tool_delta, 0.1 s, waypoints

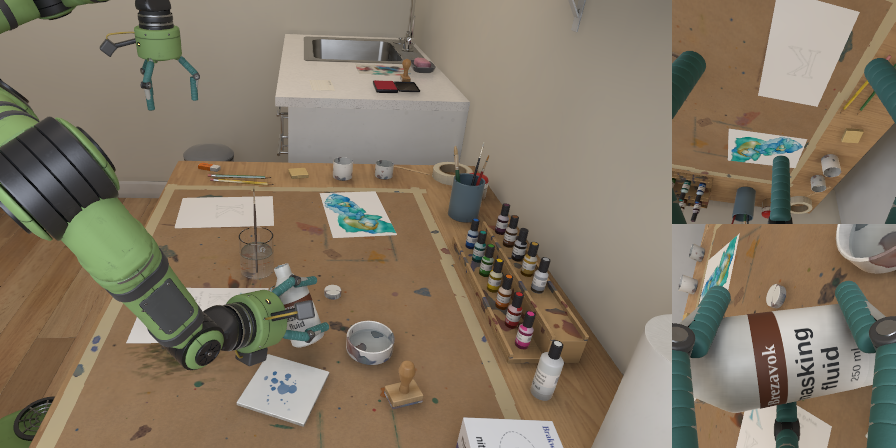R -23 541 663, 62 33 71, 62 36 -70, 74. L -335 329 1044, 0 100 0, -75 0 67, 102. Camera 622, 2 50 87, 100 -4 0

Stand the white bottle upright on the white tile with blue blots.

R497520469502505531498 L500500500
